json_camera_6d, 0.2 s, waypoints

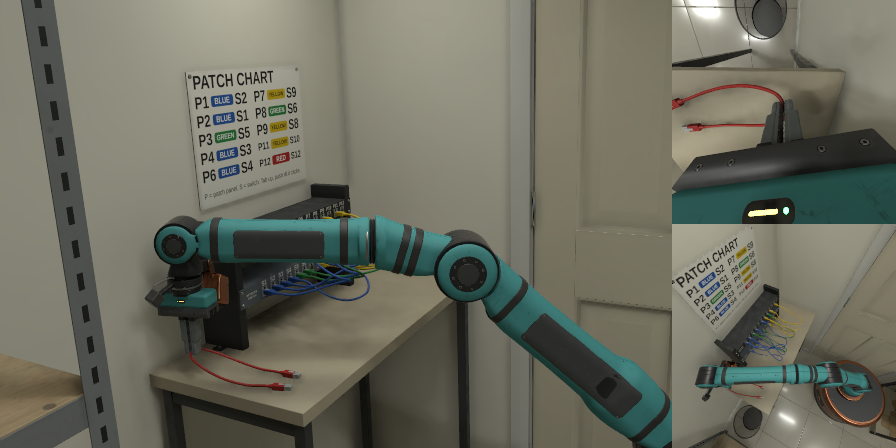R -288 248 1369, 6 97 23, -95 -1 31, 5. Camera 599, -6 -97 -23
{"arm": {"position": [-0.288, 0.248, 1.369], "rotation": [-0.303, 0.239, -0.923, -0.951, -0.012, 0.309], "gripper": 0.005}}

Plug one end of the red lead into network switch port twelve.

{"arm": {"position": [-0.265, 0.191, 1.348], "rotation": [-0.261, 0.240, -0.935, -0.963, -0.001, 0.269], "gripper": 0.006}}
